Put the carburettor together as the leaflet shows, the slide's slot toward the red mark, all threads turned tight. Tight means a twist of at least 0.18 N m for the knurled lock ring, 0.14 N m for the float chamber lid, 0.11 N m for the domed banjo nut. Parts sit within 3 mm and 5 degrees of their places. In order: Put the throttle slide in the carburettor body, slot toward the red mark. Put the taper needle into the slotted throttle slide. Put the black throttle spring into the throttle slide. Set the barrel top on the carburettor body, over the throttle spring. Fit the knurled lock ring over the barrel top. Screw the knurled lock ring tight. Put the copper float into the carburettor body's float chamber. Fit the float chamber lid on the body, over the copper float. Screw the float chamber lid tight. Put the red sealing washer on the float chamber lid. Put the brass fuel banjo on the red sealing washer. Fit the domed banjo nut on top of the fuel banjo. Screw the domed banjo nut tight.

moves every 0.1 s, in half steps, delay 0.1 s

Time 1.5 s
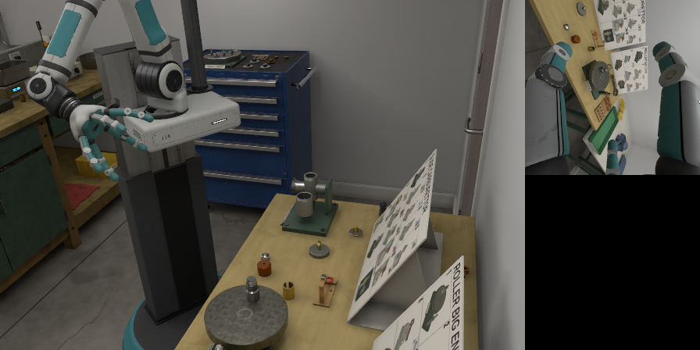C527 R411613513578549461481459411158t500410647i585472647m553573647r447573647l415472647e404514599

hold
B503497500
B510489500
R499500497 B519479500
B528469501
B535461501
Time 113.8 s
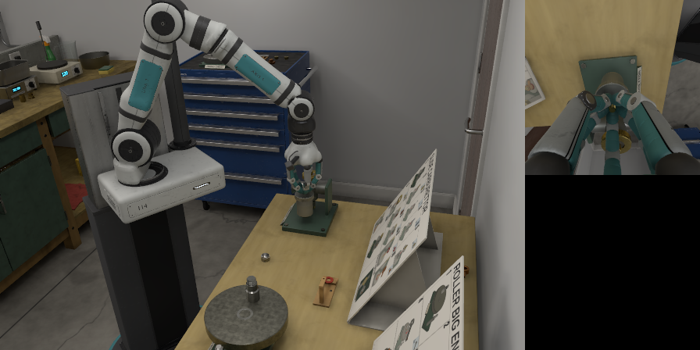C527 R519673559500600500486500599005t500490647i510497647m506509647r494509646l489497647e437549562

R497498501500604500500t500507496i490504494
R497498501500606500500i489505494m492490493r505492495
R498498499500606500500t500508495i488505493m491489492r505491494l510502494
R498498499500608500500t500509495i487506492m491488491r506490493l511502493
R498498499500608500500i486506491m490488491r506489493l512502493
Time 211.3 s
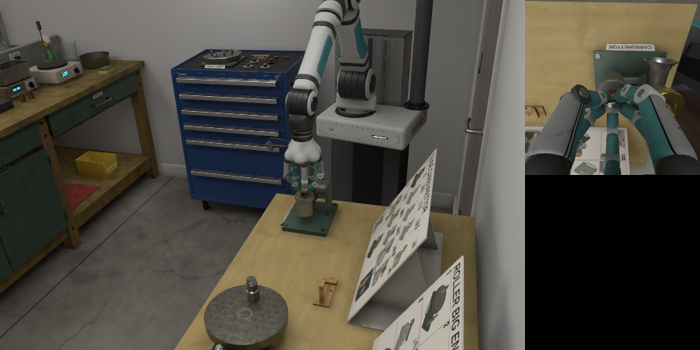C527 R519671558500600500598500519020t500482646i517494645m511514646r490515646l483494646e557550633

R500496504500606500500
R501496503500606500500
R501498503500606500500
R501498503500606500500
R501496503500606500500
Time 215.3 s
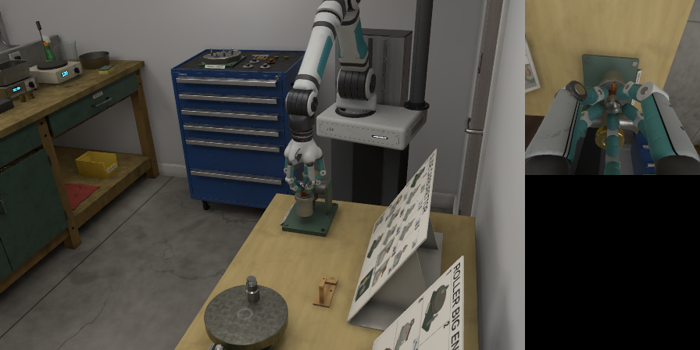C527 R519671558500600500466500594030t500477646i522493646m513518646r487518646l479493646e557551633

R498498504500394500500
R500498504498394499500
R501498503498394499500
R499498502500394500500
R499498502500394500500
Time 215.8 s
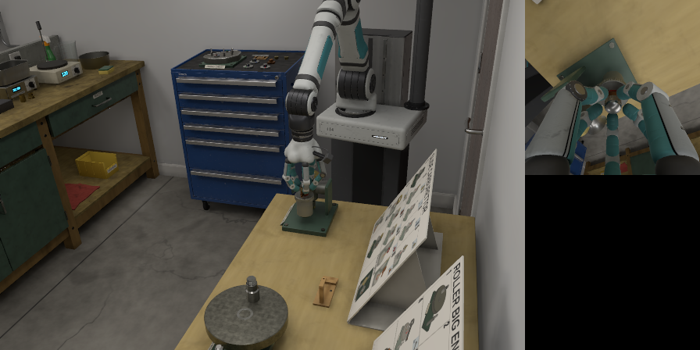C527 R519671558500600500401500516031t500477646i522493647m514519646r486519647l478493647e557551633

R499498502500394500500
R498498504500394500500
R498498504500394500500
R501498503500394500500
R501498503500394500500
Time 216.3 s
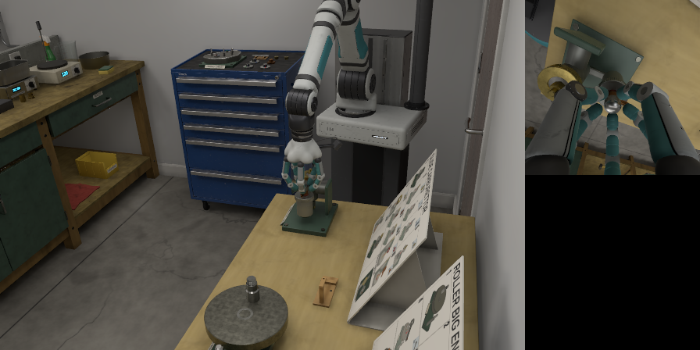C527 R519671558500600500425500434031t500477646i522493647m514519646r486519647l478493647e557551633

R499498502500396500500
R498498504500396500500
R498498504500394500500
R501498503500394500500
R501498503500394500500
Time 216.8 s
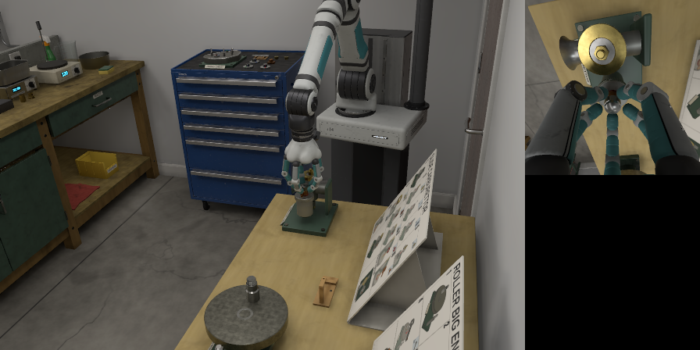C527 R519671558500600500522500403031t500477646i522493647m514519646r486519647l478493647e557551633

R501498503500394500500
R499498502500394500500
R499498502500394500500
R498498504500394500500
R498498504500394500500
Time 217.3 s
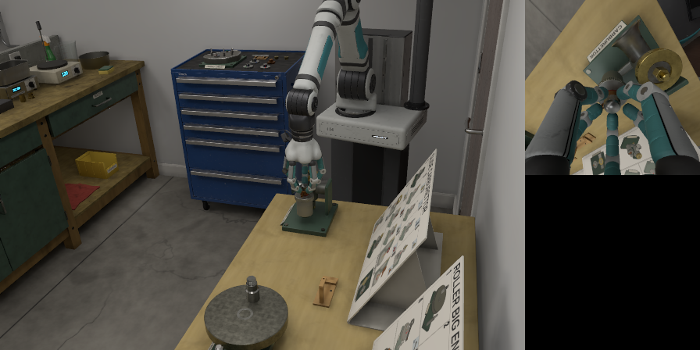C527 R519671558500600500590500456031t500477646i522493647m514519646r486519647l478493647e557551633

R500498504500396500500
R501498503500396500500
R499498502498394499500
R499498502498406499500
R498498504500446500500
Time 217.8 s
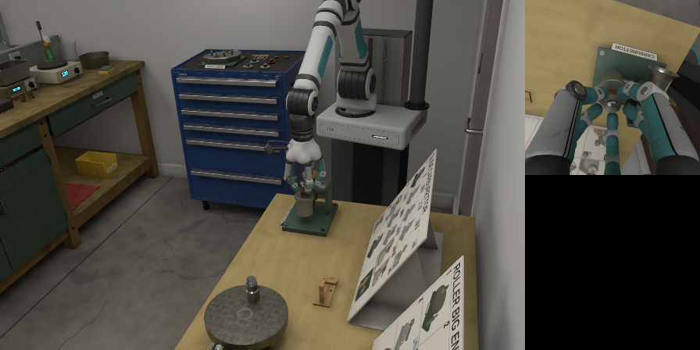C527 R519671558500600500587500549031t500477646i522493647m514519646r486519647l478493647e557551633

hold
R501500503500498500500
hold
Rt500502500i498501500m499499501r502497500l503501500
Rt500505500i495502500m498497501r503495500l505501500
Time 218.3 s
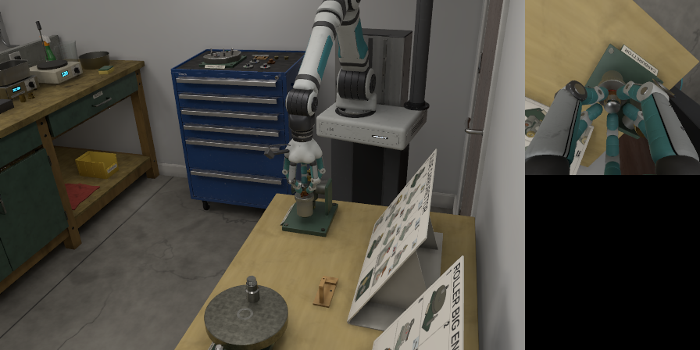C527 R519671558500600500566500576031t500477646i522493647m514519646r486519647l478493647e557551633

Rm497496500r504495500l505501500
Rt500505500i495502500m496495500r503496500l505501500
Rt500501499i498501498m498497498r502498498l503501498
Rt500504497i493502496m496495496r504494496l507502496
Rt500507496i489503494m494492494r507491493l511504493
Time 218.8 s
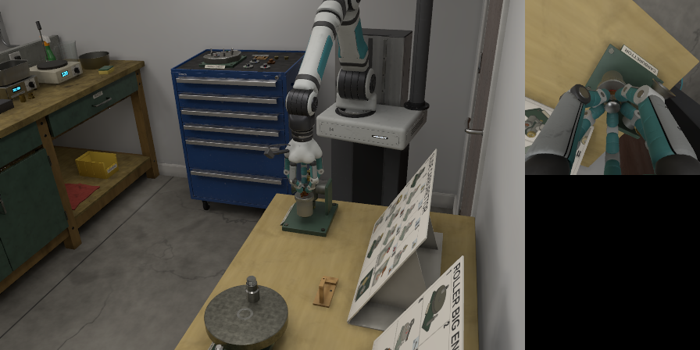C527 R519671558500600500566500575022t500481647i519494647m511515647r489515647l482494647e557551633

Rt500508496i488503494m494492495r507490494l512504494
R498496504500512500500
R498496504500552500500i489504494l511503494
R499496502500588500500
R499496502500604500500r506491494
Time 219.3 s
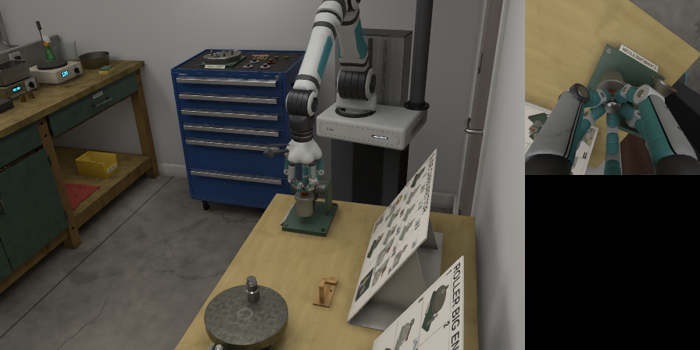C527 R519671558500600500572500570020t500482646i517494646m510514646r490514646l483495646e557551633

R498496504500606500500
R500496504500606500500
R500496504499606502500
R500496504500606500500
R501496503500606500500
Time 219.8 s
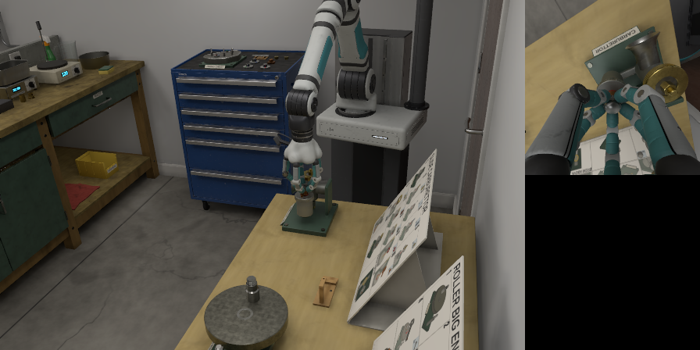C527 R519671558500600500596500472020t500482646i517494646m510515646r490514646l483495646e557551633

R501496503500606500500m496492495l512502493
R500496504500606500500
R500496504500606500500
R501496503500606500500
R501496503500606500500
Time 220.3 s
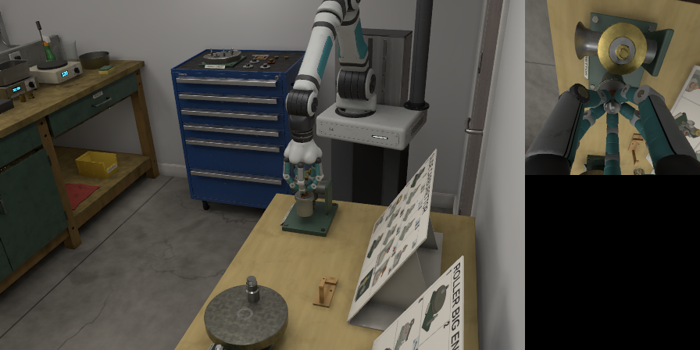C527 R519672558500600500540500408020t500482646i517494646m510515645r490514646l483495646e557551633

R501496503500606500500
R501496503500606500500
R501496503498604499500
R501496503498604499500
R501496503500606500500
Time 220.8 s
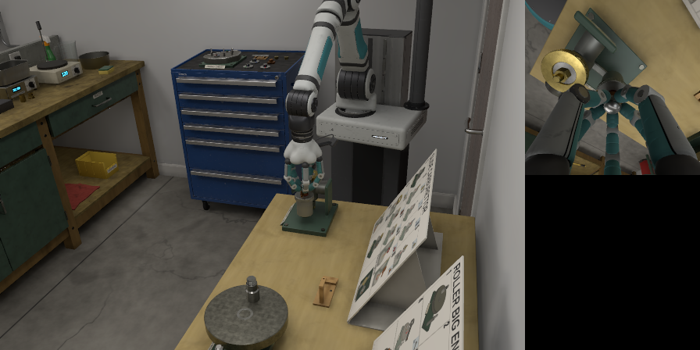C527 R519672558500600501446500416020t500482646i517494646m510515645r490514646l483495646e557551633

R501496503500606500500
R501496503500606500500
R501496503500606500500
R501496503500606500500
R501496503500606500500m495492496r505490494l511501494
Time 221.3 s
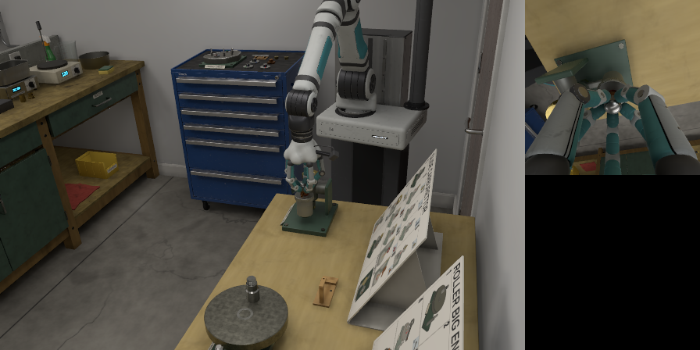C527 R519672558500600501400500507020t500482646i517494646m511515645r490514646l483495646e557551633

R499496502500606500500
R499496502499606502500
R501496503499606502500
R501496503498602499500
R499496502498566499500
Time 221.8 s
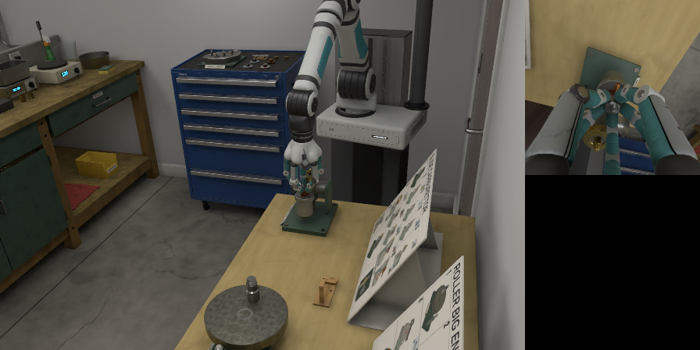C527 R519672558500600500442500582020t500482646i517494646m510515646r490514646l483494646e557551633

R499496502500526500500
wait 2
Rt500506497i491503495m497494497r504493496l509502496
Rt500502499i497501499m499498499r502497499l503501499
Rt500499500i501500500m500501500r500501500l499500500
hold
Rt500499500m501500500r500500499
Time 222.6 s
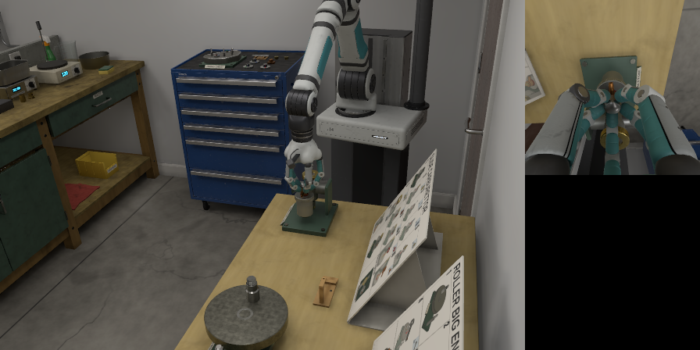C527 R519672558500600500478500598022t500481646i519494646m511516646r489515647l481494646e557551633

Rt500499500i501500500m501500500r499500500l500499500
Rt500498500i502499500m502501500r499501500l498499500
Rm502502499r499501499l498499499
Rm501501499
Rm501501500r499502500l499500500
R500498504500496500500t500499500i501500500m501501501l499500501
R500498504500460500500r499502501l499500501
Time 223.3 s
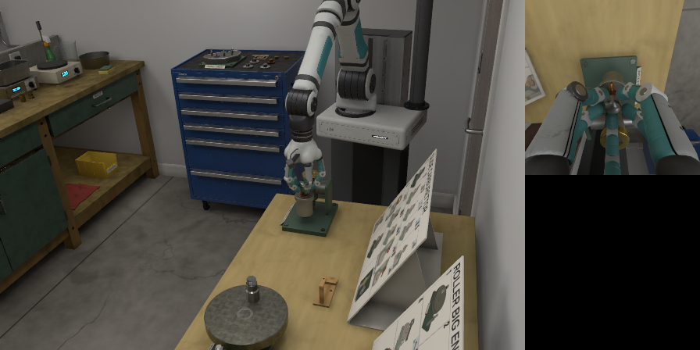C527 R519671558500600500478500598027t500478646i521493646m513518646r487517646l479493645e557551633

R501498503500420500500t500499500
R499498502500400500500l499500500
R499498502500396500500i501499500
R499498502500394500500t500499500
R501500503500394500500m500501500
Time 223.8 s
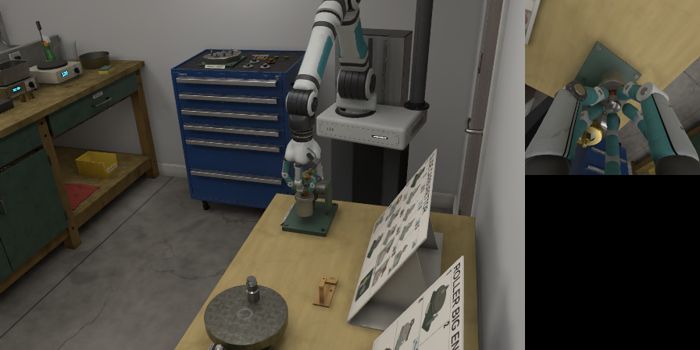C527 R519671558500600500422500562029t500477646i522493646m513518646r487518647l478493646e557551633

R501500503500394500500
R498498504501394498500
R498498504501394498500
R499498502500394500500
R501498503498394499500
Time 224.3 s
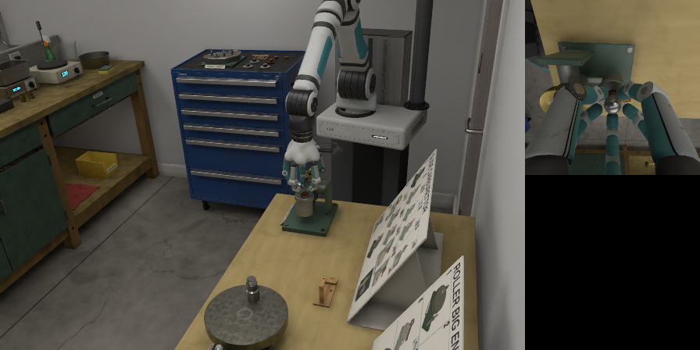C527 R519671558500600501405500470030t500476646i522492646m513519647r487518647l478493646e557551633

R501498503500394500500
R498498504500394500500
R499498502500394500500
R499498502500396500500
R499498502500396500500
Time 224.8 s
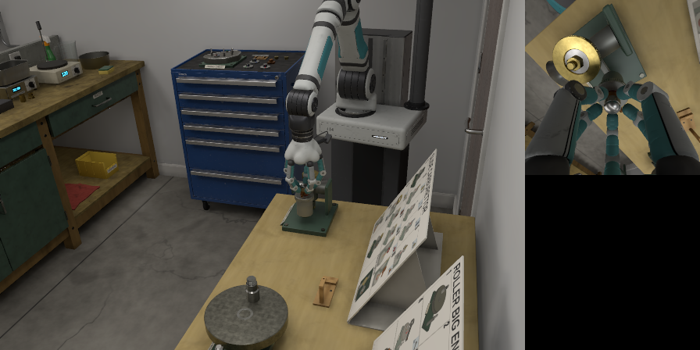C527 R519671558500600500472500404030t500476646i522492646m513519647r487518647l478493646e557551633

R500498504500394500500
R500498504500394500500
R499498502500394500500
R499498502500394500500
R499498502500394500500
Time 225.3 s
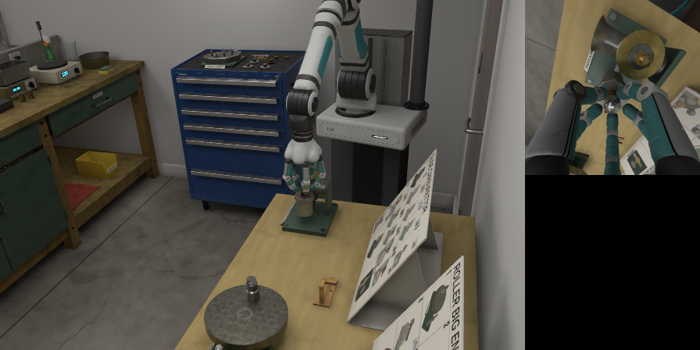C527 R519671558500600500571500430030t500476646i522492646m513519647r487518647l478493646e557551633

R500498504500394500500
R500498504500394500500
R499498502500394500500
R499498502500394500500
R499498502500394500500
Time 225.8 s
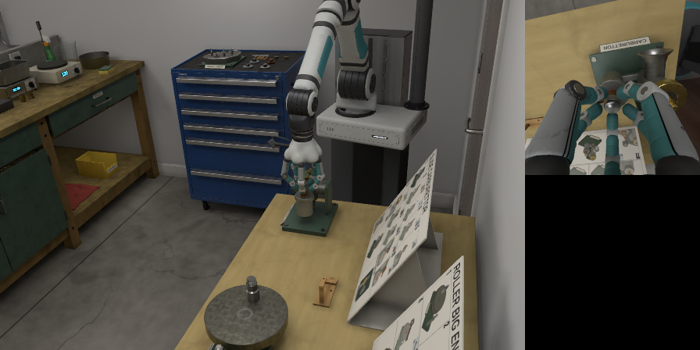C527 R519671558500600500598500520030t500476646i522492646m513519647r487518647l478493646e557551633

R500498504500396500500
R500498504500422500500
R499498502498464499500
R499498502
R499498502500500500500
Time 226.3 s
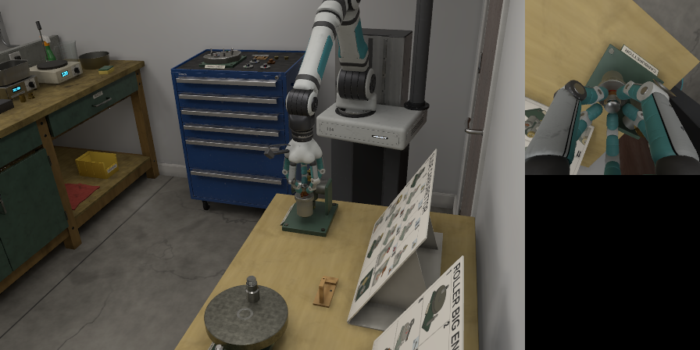C527 R519671558500600500566500575030t500476646i522492646m513519647r487518647l478493646e557551633

hold
hold
Rt500503500i497501500m498497500r502497500l503501500
Rt500506500i494502500m497496500r503496500l504501500
Rt500509500i496502500r503496500l504501500
Rt500504500i496502500m497496500r503496500l505501500
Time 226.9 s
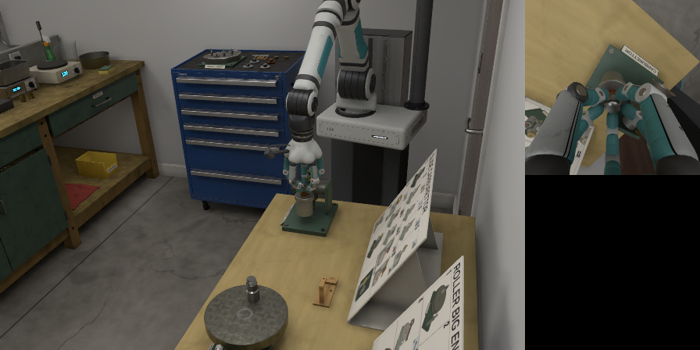C527 R519671558500600500566500575024t500480646i519493647m512517647r488516647l480494647e557551633

R500500504t500499500i500501500m500499500r501499500l504502500
R500500504l505502500
Rt500507497i493502497m496494496r505494496l505502497
Rt500514494i485505491m491487491r510487491l513504491
Rt500518491i477507486m486481486r514481486l521507486
Rt500513494i484505491m490487492r510486491l515504491
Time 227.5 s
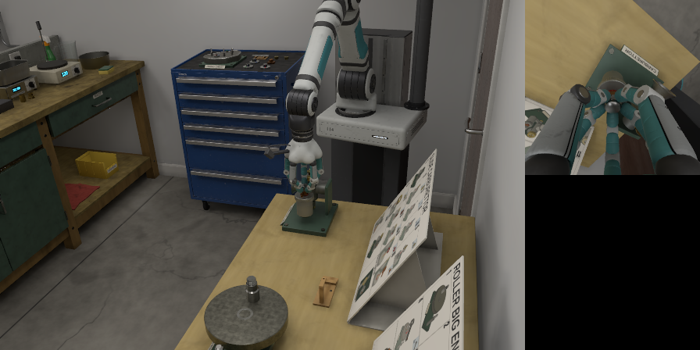C527 R519671558500600500566500575020t500482647i518494646m511515646r490514647l483495646e557551633

R500498504500526500500m491487492
R501498503500568500500
R501498503500596500500t500514492i484506490m490485490r511485489l517504490
R500498504500606500500t500515491i482507489m489484489r512483488l519504489
R500498504500606500500t500517490i480507487m488482487r513482486l521505487
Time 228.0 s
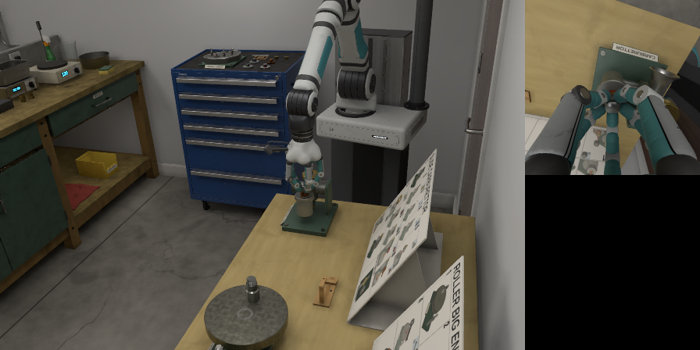C527 R519671558500600500591500542019t500482647i517494646m510515646r490514647l483495646e557551633

R500498504500606500500
R501498503500606500500
R501498503500606500500l521504486
R500496504500606500500
R501496503500606500500
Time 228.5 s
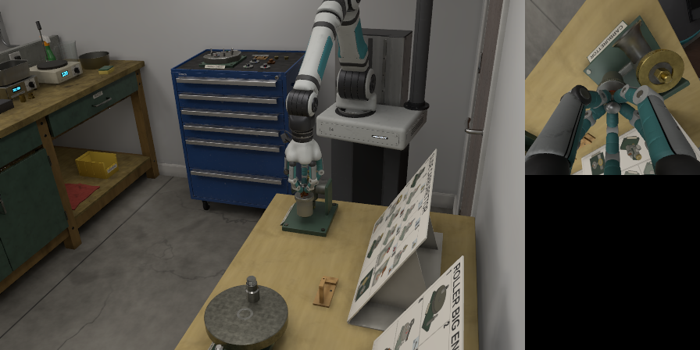C527 R519672558500600500585501448019t500483647i516494646m510515646r490514646l484495646e557551633

R501498503498604499500
R501496503498604499500
R501496503500606500500
R501496503500606500500
R501496503500606500500i480508488l521503487
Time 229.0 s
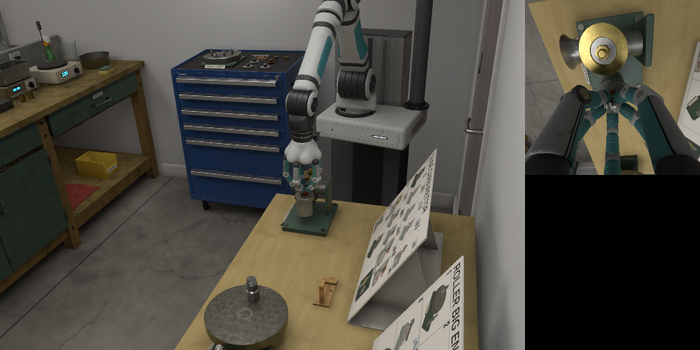C527 R519672558500600500505500400019t500483646i516494646m510515646r490514646l484495646e557551633

R501496503500606500500
R501496503500606500500
R501496503500606500500
R501496503498606499500
R501496503498606499500
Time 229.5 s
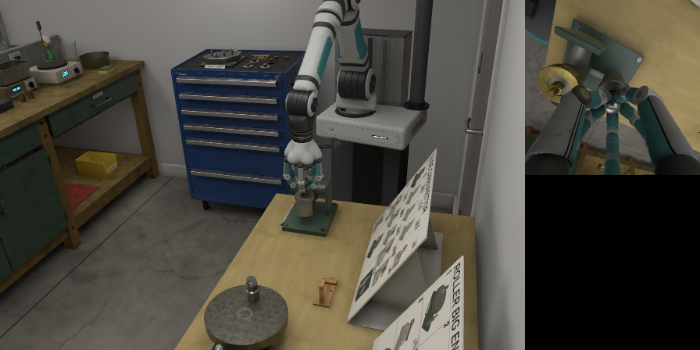C527 R519672558500600501420500441019t500483646i517495646m510515646r490514646l484495646e557551633

R501496503500606500500
R501496503500604500500
R501496503500590500500
R499496502500568500500
R499496502500544500500i479508486m488482488r512481487l521502487
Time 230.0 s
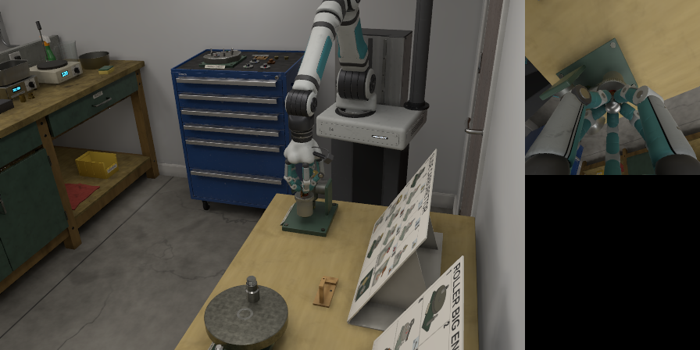C527 R519672558501600500404500529019t500483646i517494646m510515646r490514646l484495646e557551633

R499496502500526500500
R499496502500518500500
R501496503500516500500
R501496503499516502500
R499496502500516500500
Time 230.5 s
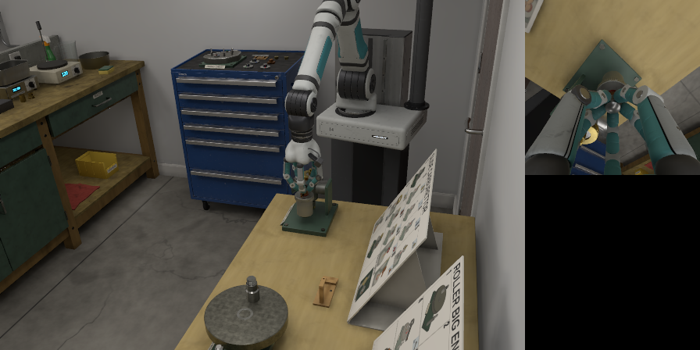C527 R519672558501600500416500554019t500483646i517494646m510515646r490514646l484495646e557551633

R499496502500516500500
R499496502500516500500i480509486r511481486l522501487
R499496502500516500500
R499496502500516500500
R499496502500516500500
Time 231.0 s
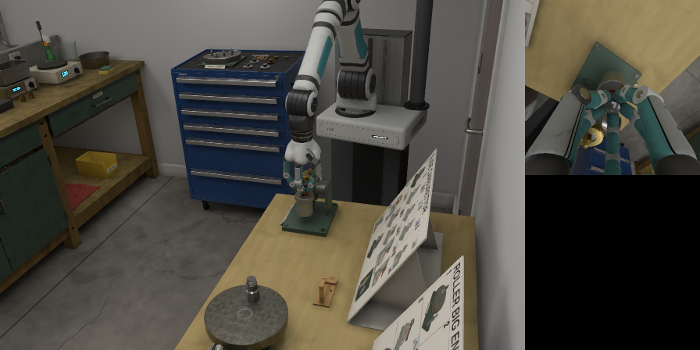C527 R519672558500600500424500564019t500483646i516494646m510514646r490514646l484495646e557551633

R499496502500516500500
R499496502500524500500
R499496502500536500500
R499496502500536500500
R499496502498528499500
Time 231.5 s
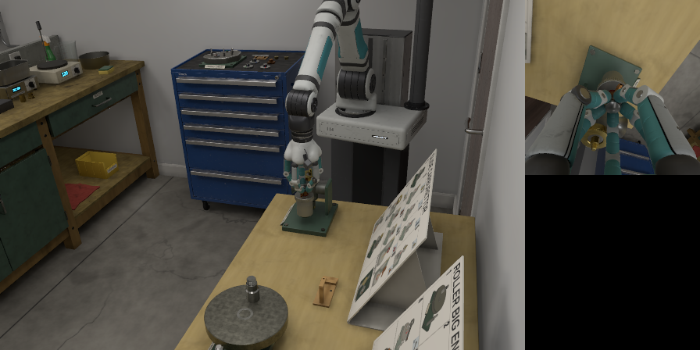C527 R519672558500600500437500578018t500483646i516494646m510514646r490514646l484494646e557551633

R499496502498520499500t500517490i480511487m487484488r510480487l522501487
R499496502500516500500
R499496502500516500500r509479487l520505488
R499496502500516500500
R500496504500524500500i481512486r508478486l519507488
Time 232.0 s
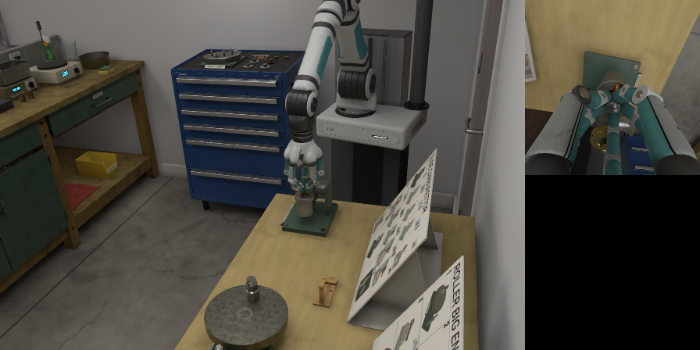C527 R519672558500600500455500589019t500483646i516493646m511514646r491515647l486491645e557551633

R500496504500536500500
R498496504500534500500m486484487l518508488
hold
hold
hold
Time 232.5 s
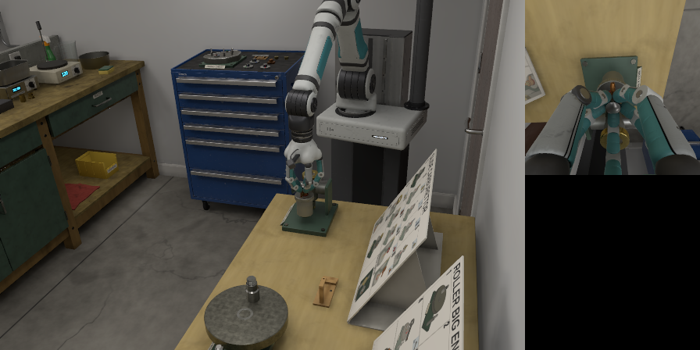C527 R519672558501600500477500597019t500483646i516493646m511514646r491515647l485493646e557551633

Ri481513487r507477486
hold
hold
Ri481514486m485485487r506476485l518509487
hold
hold
R500496504
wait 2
Rt500512494i486509491m489489492r506483490l513507492
Rt500503498i496503498m497497498r501495498l504502498
Rt500499500i501500500m500501500r499500500l499500500
Rr499500500
Rm500501500r499500500
Rt500500499i501501499r499500499l500500499
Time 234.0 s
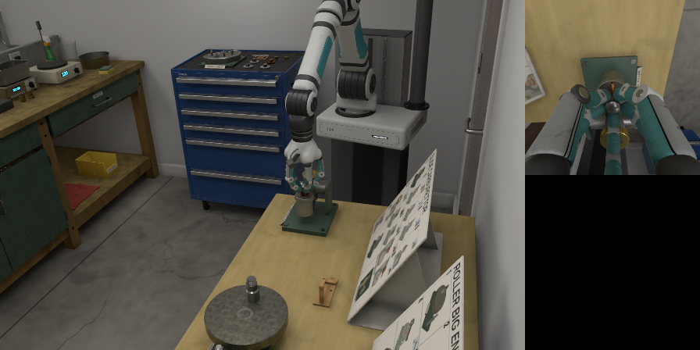C527 R519671558500600500478500597022t500481647i518492647m512515647r490516647l483492646e557551633

Rt500497499i503500499m502503499r498502499l497499499
Rt500496499i504500499r497503499l496499499
Rr498503500
Rl498500501
Rt500499501i501500501m500501501r499501501
Ri500501501r499500500l499501501
Ri500501501l499501501
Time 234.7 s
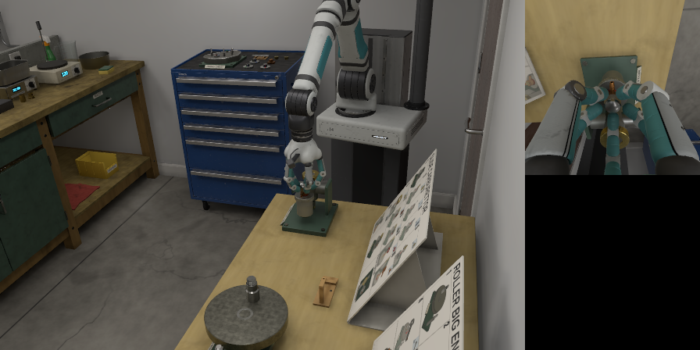C527 R519671558500600500478500598031t500476647i522492646m514519647r487519647l479492646e557551633

Ri500501500
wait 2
R499478502t500498500i502499500m501502500r499501500l498500500
R500454504i503499500r498502500
R505426512496490503500t500498500
R510412523493474505500
R519424541489452508500
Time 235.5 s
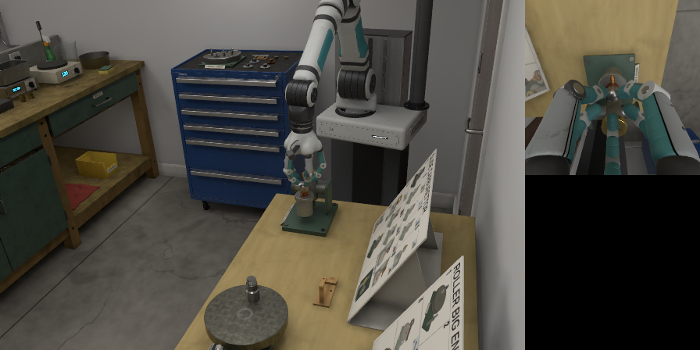C527 R520663559500600499475501597035t500475647i524492646m515520647r485521646l476492647e560548638

R527450557487434511500l499500500
R532464564485426517500
R532468564485424519500
R528470559490432520500
R523474550493442517500
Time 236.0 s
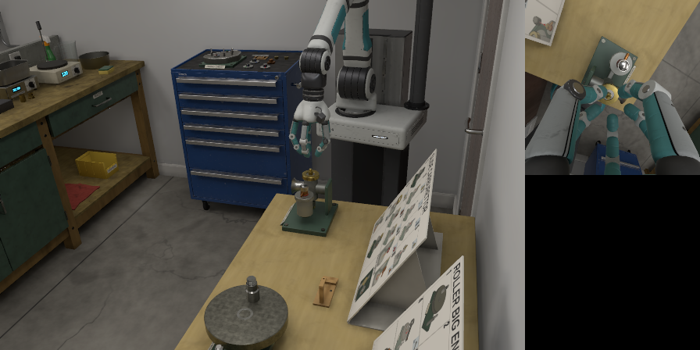C527 R527649572491598484426504567036t500474647i525492646m515521647r485521646l475492647e573542664

R517480536495456513500
R510488523495472509500
R503494511498486504500
hold
R497498501
